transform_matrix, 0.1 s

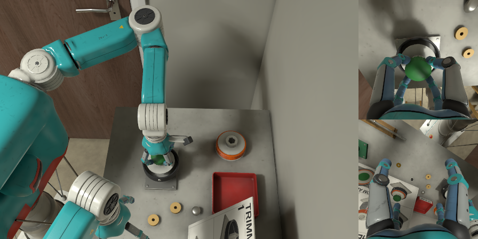R 418 -27 1030, 0 0 -100, 0 100 0, 126, tips 0 -73 123, 72 0 123, 0 72 123, -72 0 123. L 396 244 880, 0 0 -100, 86 -52 0, 46, tips 0 29 123, 30 0 122, 0 -30 123, -30 0 122. Camera 657 -174 1830, -22 49 -84, 93 36 -4
right matrix: -1.000 0.000 -0.001 0.418 0.000 1.000 0.001 -0.027 0.001 0.001 -1.000 1.030; gripper: 0.126; thumb: 0.000 -0.073 0.123; index: 0.072 0.000 0.123; middle: 0.000 0.072 0.123; ring: -0.072 0.000 0.123
left matrix: 0.515 0.857 -0.003 0.396 0.857 -0.515 -0.001 0.244 -0.002 -0.002 -1.000 0.880; gripper: 0.046; thumb: 0.000 0.029 0.123; index: 0.030 0.000 0.122; middle: 0.000 -0.030 0.123; ring: -0.030 0.000 0.122

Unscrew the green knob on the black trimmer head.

right matrix: -1.000 0.002 -0.002 0.418 0.002 1.000 0.001 -0.027 0.002 0.001 -1.000 1.031
left matrix: 0.009 1.000 -0.008 0.395 1.000 -0.009 0.000 0.244 0.000 -0.008 -1.000 0.882; gripper: 0.031; thumb: 0.000 0.009 0.115; index: 0.002 0.000 0.110; middle: 0.000 -0.001 0.109; ring: -0.003 0.000 0.110
